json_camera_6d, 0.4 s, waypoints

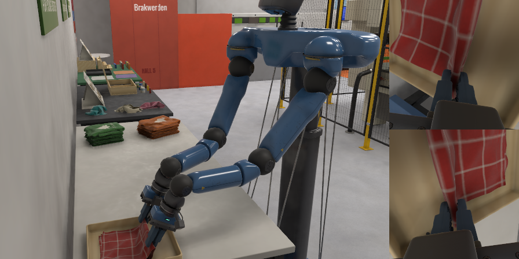R -189 333 1353, -46 88 14, -84 -37 -39, 12. L -144 379 1218, -46 88 14, 84 37 39, 11. Base. Camera 800, 0 -95 -31
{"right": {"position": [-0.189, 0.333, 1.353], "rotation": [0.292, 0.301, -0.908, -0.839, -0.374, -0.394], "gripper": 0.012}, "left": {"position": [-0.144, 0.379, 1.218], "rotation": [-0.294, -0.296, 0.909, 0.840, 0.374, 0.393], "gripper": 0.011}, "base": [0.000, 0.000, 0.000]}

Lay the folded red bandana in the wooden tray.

{"right": {"position": [-0.175, 0.350, 1.362], "rotation": [0.292, 0.298, -0.909, -0.899, -0.238, -0.367], "gripper": 0.006}, "left": {"position": [-0.130, 0.396, 1.228], "rotation": [-0.293, -0.293, 0.910, 0.899, 0.240, 0.367], "gripper": 0.006}, "base": [0.000, 0.000, 0.000]}
